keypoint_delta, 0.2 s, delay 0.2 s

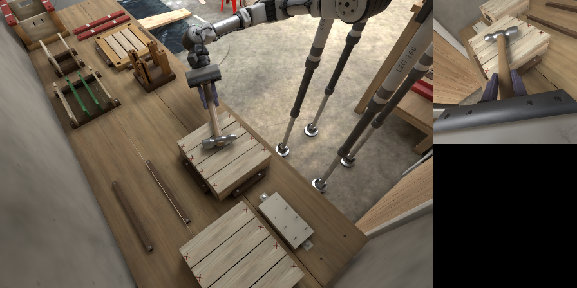R -59 598 544, 22 55 -80, -97 9 -21, 28. Base. Camera 686, -6 84 54, 100 7 0

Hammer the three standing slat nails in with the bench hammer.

R511505500503511504466500496 B500500500
